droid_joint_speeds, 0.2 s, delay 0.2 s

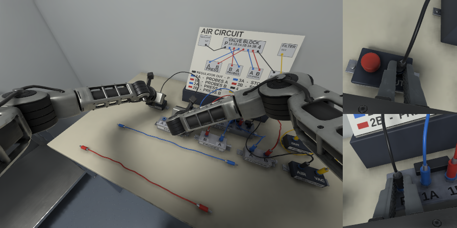R joints 83 8 -124 85 -156 87 128, 572 -97 55, 83 -37 -42, -41 -91 -1, 13. L joints 75 22 -96 70 -130 37 45, 650 60 57, 65 -28 -71, -40 -92 -1, 12. Torso joints 450. Base. Head 0 45. Camera 118 0 476, 71 0 -71, 0 -100 0

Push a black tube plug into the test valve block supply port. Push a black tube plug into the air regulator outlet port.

[0.08, 0.02, 0.01, 0.12, -0.04, 0.14, 0.04, 1.00, 0.04, 0.09, 0.06, 0.21, -0.25, 0.03, 0.19, 1.00, 0.000, 0.000, 0.000, 0.00, 0.00, 0.00]
